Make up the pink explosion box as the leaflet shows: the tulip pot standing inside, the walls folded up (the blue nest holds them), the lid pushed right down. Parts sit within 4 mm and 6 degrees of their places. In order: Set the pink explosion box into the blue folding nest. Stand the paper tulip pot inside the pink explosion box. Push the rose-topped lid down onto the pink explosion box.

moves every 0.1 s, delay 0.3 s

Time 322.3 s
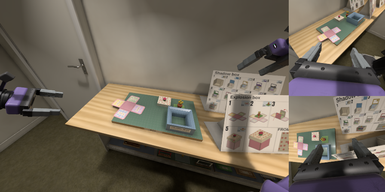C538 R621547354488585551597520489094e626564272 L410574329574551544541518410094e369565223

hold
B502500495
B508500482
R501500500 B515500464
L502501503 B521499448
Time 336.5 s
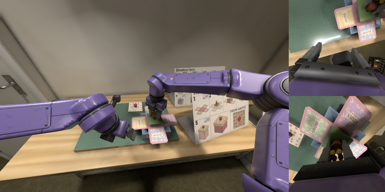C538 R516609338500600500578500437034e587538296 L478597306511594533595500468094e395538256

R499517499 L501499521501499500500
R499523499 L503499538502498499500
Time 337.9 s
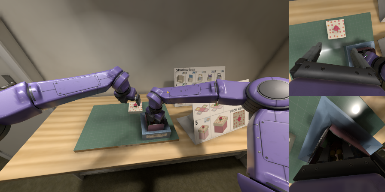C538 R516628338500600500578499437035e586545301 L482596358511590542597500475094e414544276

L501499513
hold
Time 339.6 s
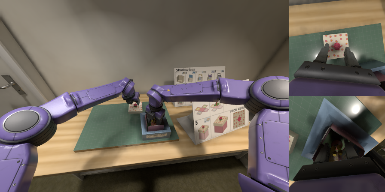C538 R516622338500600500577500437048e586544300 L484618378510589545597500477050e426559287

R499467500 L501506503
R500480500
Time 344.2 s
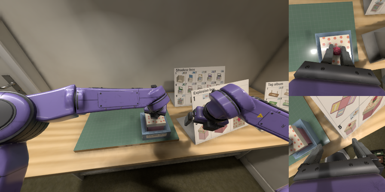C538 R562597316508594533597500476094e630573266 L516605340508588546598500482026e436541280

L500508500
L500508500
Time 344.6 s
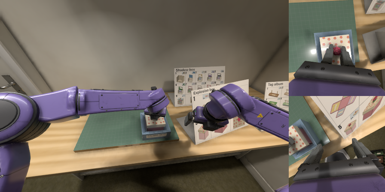C538 R562597316508594533597500476094e630573266 L516607340508588546598500482026e436542281

hold
hold
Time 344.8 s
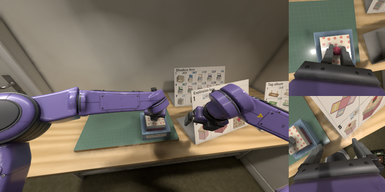C538 R562597316508594533597500476094e630573266 L516608340508588546598500482026e436543281

L500502500499500500540
L500501500499499500540
L500498500500500500526
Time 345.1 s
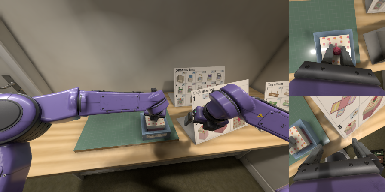C538 R562597316508594533597500476094e630573266 L516609340508588546598500482026e436543281

L500495499500500500500
L499488496
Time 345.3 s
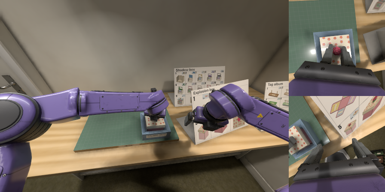C538 R562597316508594533597500476094e630573266 L516609340508588546598500482044e436543281

L498480493
L497467488
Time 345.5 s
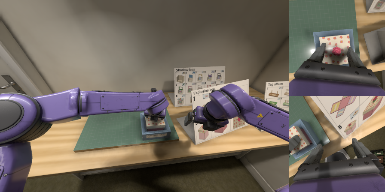C538 R562597316508594533597500476094e630573266 L516609340508589546598500483070e436543281

L497455484
L497447480
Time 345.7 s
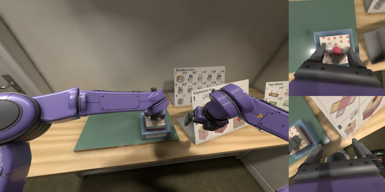C538 R562597316508594533597500476094e630573266 L516608340508589546598500482070e436543281

L497445479
L497453482
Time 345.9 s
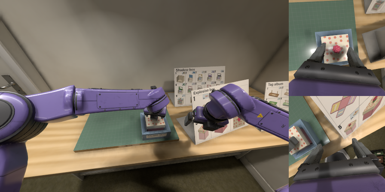C538 R562597316508594533597500476094e630573266 L515604338508589546598500482070e435541280

L498464487
L499478492
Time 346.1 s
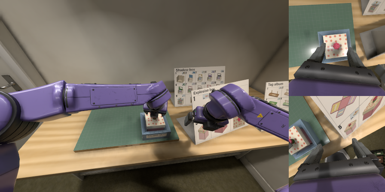C538 R562597316508594533597500476094e630573266 L515595335508588546598500482070e434537277

hold
hold
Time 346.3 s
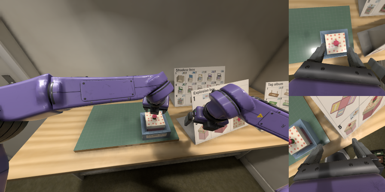C538 R562597316508594533597500476094e630573266 L515587332508588546598500482070e433534274

hold
hold
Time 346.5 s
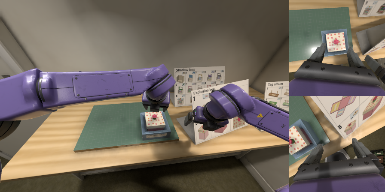C538 R562597316508594533597500476094e630573266 L514583330508588546598500482070e432532272

hold
hold
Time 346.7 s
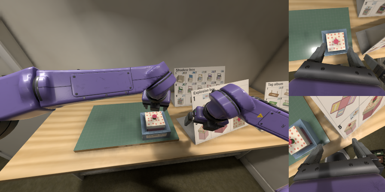C538 R562597316508594533597500476094e630573266 L514582330508589546598500482070e432532272

hold
hold
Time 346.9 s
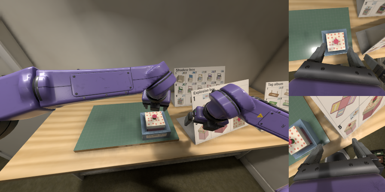C538 R562597316508594533597500476094e630573266 L514582330508589546598500482070e432532272

hold
hold
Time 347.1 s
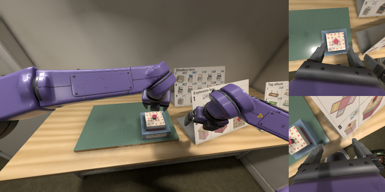C538 R562597316508594533597500476094e630573266 L514582330508589546598500482070e432532272

hold
hold
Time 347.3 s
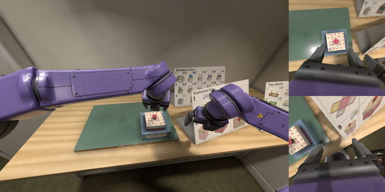C538 R562597316508594533597500476094e630573266 L514582330508589546598500482070e432532272

hold
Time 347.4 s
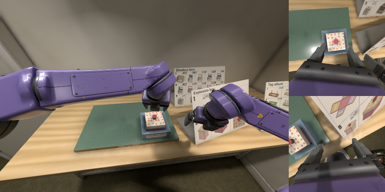C538 R562597316508594533597500476094e630573266 L514582330508589546598500482070e432532272

hold
hold
hold
hold
L499500500
done
